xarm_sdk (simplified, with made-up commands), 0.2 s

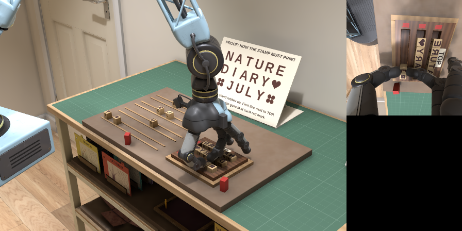R 423 -367 51, -1 -1 -100, 96 -29 0, 11, tips 0 -20 158, 30 113 167, 0 14 160, -30 112 167. Camera -443 -854 695, 74 49 -46, 53 -84 -5
arm.set_servo_cartesian([422.7, -366.6, 50.5, -179.8, 0.5, 73.0])
arm.set_gripper_position(60)
arm.move_thumb(0.0, -20.0, 157.8)
arm.move_index(30.3, 112.7, 166.6)
arm.move_middle(0.0, 13.9, 159.6)
arm.move_ring(-30.3, 112.2, 166.7)

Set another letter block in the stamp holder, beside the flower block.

arm.set_servo_cartesian([421.8, -367.7, 48.4, -179.8, 0.5, 73.0])
arm.set_gripper_position(41)
arm.move_thumb(0.0, -18.7, 157.2)
arm.move_index(30.3, 112.7, 166.7)
arm.move_middle(0.0, 11.4, 159.3)
arm.move_ring(-30.3, 112.1, 166.8)
